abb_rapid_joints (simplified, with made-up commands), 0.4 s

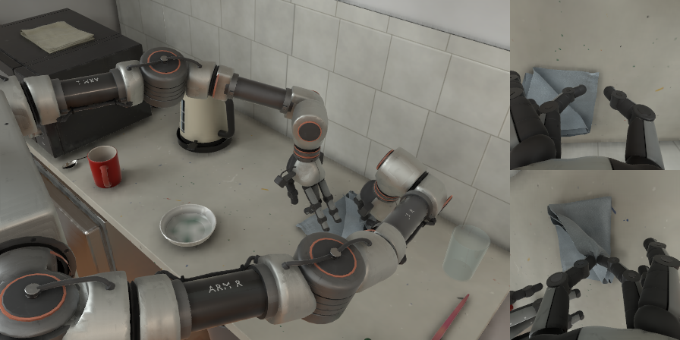R joints 78 16 -81 35 -83 68 -83, 774 -114 88, 17 36 -92, 15 -93 -34, 0, tips 0 -7 145, 23 78 145, 0 10 147, -23 78 145. L joints 91 1 -112 42 -72 77 136, 673 11 85, -1 0 -100, -12 99 0, 26, tips 0 23 145, 23 -103 129, 0 -21 147, -23 -98 133. Torso joints 753. Base. Camera 108 -647 857, 43 66 -61, 84 -54 1
T_ROB_R: MoveAbsJ [78.3,15.8,-80.9,34.7,-83.1,68.1,-82.6], v10, fine, tool0;
T_ROB_R: g_MoveTo 0.0;
T_ROB_R: Set_thumb [0.0,-7.5,144.9];
T_ROB_R: Set_index [23.0,77.5,145.1];
T_ROB_R: Set_middle [0.0,9.5,147.3];
T_ROB_R: Set_ring [-23.0,77.7,144.7];
T_ROB_L: MoveAbsJ [91.2,1.2,-111.9,42.0,-72.3,76.8,135.6], v10, fine, tool0;
T_ROB_L: g_MoveTo 26.1;
T_ROB_L: Set_thumb [0.0,22.9,145.0];
T_ROB_L: Set_index [23.0,-102.6,128.9];
T_ROB_L: Set_middle [0.0,-21.0,146.6];
T_ROB_L: Set_ring [-23.0,-97.8,133.3];
Set_torso [752.6];
Set_base [0.0,0.0,0.0];

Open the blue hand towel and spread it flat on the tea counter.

T_ROB_R: MoveAbsJ [78.4,15.8,-80.9,34.9,-83.2,68.1,-82.5], v10, fine, tool0;
T_ROB_R: Set_thumb [0.0,24.3,122.4];
T_ROB_R: Set_index [23.0,78.1,145.3];
T_ROB_R: Set_middle [0.0,-38.6,107.7];
T_ROB_R: Set_ring [-23.0,77.8,144.7];
T_ROB_L: MoveAbsJ [87.2,-5.0,-112.3,31.0,-72.2,76.3,131.3], v150, fine, tool0;
T_ROB_L: g_MoveTo 26.2;
T_ROB_L: Set_thumb [0.0,23.0,145.0];
T_ROB_L: Set_index [23.0,-102.8,128.6];
T_ROB_L: Set_middle [0.0,-21.1,146.6];
T_ROB_L: Set_ring [-23.0,-101.8,129.4];
